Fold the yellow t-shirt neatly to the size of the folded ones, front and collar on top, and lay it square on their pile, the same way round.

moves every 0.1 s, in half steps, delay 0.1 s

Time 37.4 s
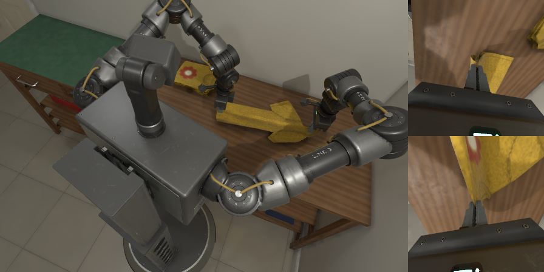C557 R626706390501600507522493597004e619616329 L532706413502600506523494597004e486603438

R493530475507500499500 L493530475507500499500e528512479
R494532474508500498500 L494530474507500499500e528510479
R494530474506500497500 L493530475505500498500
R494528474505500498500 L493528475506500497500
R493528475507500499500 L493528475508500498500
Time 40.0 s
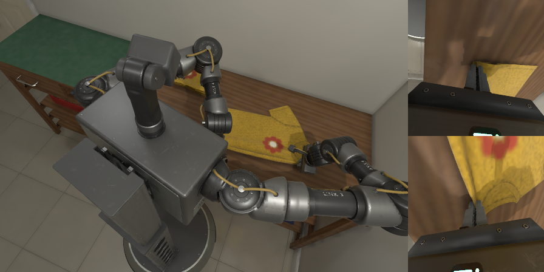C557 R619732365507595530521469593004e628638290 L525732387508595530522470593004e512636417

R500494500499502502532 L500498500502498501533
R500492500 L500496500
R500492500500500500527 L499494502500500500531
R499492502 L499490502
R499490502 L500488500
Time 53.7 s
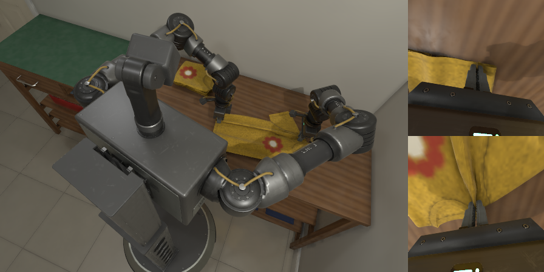C557 R627734398500600500523500597006e617637344 L533734420500600499523501597004e487636448

R499482493 L497482496502498501500
R499476490 L497476494
R499472486 L496474486
R497470480 L496470482
R495466476 L495466476
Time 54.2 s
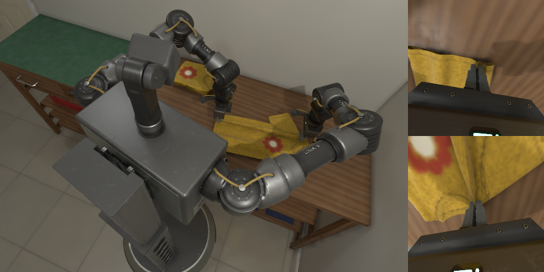C557 R627729395500600500523500597004e618634341 L533729418500600500523500597004e487633448

R492464470 L493464471
R491462467 L492462466
R492462466 L490462465
R492460466 L490462465
R493462464 L492462466
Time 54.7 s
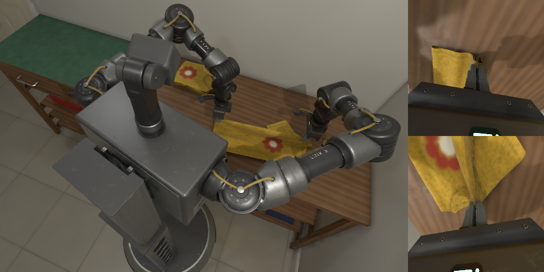C557 R625720388500600500523500597004e621627333 L531720410500600500523500597004e488627446

R492462466 L492462466
R491462463 L490462465e508466482
R490462465 L490462465e506452478
R492462466 L490462465e507446472
R493462464 L490462465e503450474
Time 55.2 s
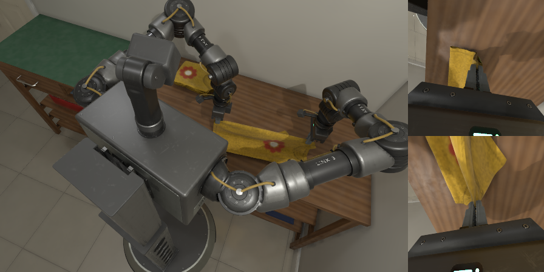C557 R623710379500600500523500597004e623622322 L529710402500600500523500597004e489618442

R492460466e498468467 L490462465
R492460466e494462469 L492462466
R492462466e494464469 L492462466
R493466464 L489466466
R491470463 L490470465
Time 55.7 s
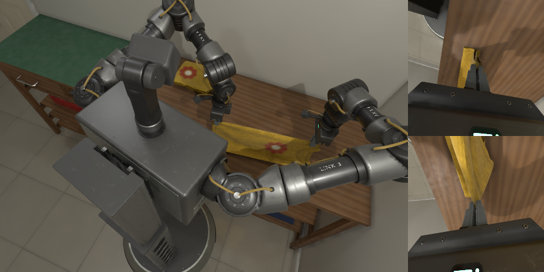C557 R621700370500600500523500597004e623613311 L526700392500600500523500597004e490607436

R493476464 L492476466
R492482466 L492482466
R493486471 L492486470
R493490475e496486479 L494490474
R496492479e493480484 L494492478
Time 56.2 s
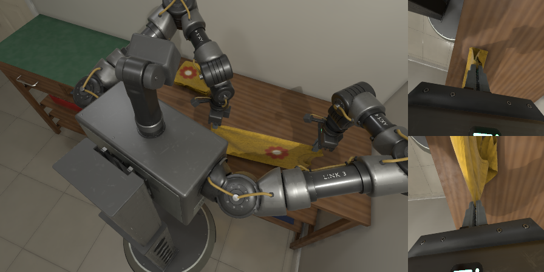C557 R619696362500600500523500597004e623612304 L525695385500600500522500597004e492604432

R494494483e493484487 L494494483
R495496488 L497496489
R498498492 L499498493
hold
hold
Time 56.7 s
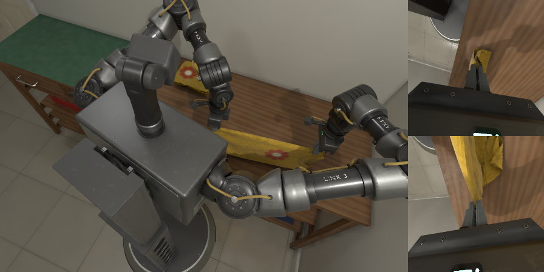C557 R618695359500600500523500597004e622609300 L524694381500600500523500597004e493603430

hold
hold
hold
hold
hold
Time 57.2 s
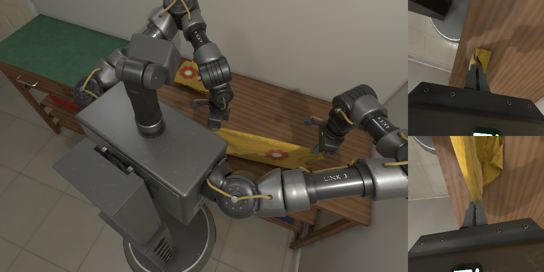C557 R618695359500600500523500597004e622609300 L524694381500600500523500597004e493603430

hold
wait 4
R499498502 L499500502
R500500504 L500500504
R501502510 L500502509
R503504515 L501504514
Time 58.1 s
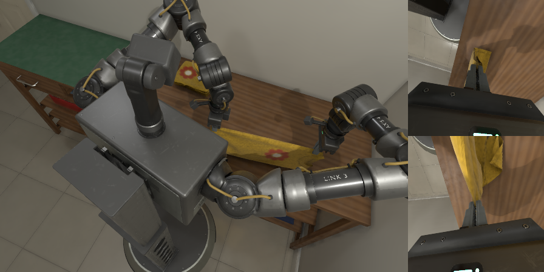C557 R618695359500600500523500597004e622609301 L524694382500600500523500597004e493603430

R503504523 L503508520500502500500
R504508525 L504512525
R507512529 L505516528
R506518531 L507518529
R506522531 L506522531
